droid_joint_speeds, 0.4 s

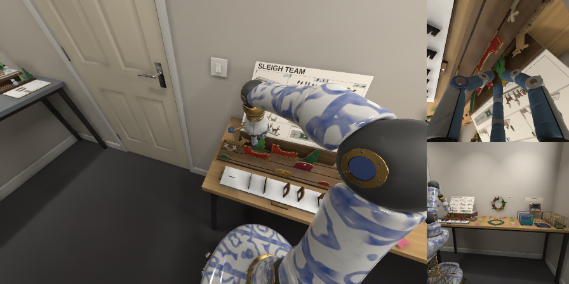R joints 3 13 33 102 -28 60 42, 501 130 134, 28 -19 -94, 96 2 28, 16, tips 0 -16 147, 14 8 147, -14 8 146. Torso joints 401. Base. Head 16 48. Camera 16 174 605, 65 19 -74, 28 -96 0

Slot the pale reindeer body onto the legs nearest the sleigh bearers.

[-0.38, 0.48, -0.10, -0.25, -0.48, -0.02, 0.48, 0.89, 0.000, 0.000, 0.000, 0.000, 0.000, 0.000, 0.000, 0.000, 0.000, 0.000, 0.000, 0.000, 0.000, 0.00, 0.00]
